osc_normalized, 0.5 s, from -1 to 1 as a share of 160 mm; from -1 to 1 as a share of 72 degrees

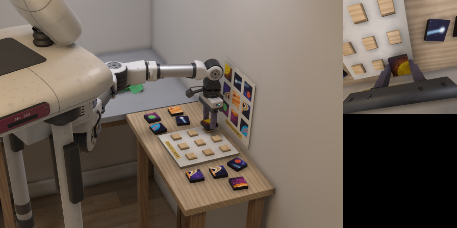R 858 42 53, 0 1 -100, 33 94 1, 47. Camera -448 -1127 1126, 59 62 -51, 73 -68 2

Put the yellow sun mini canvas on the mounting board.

[-0.001, 0.007, -0.052, 0.000, 0.001, -0.007, 0.18]
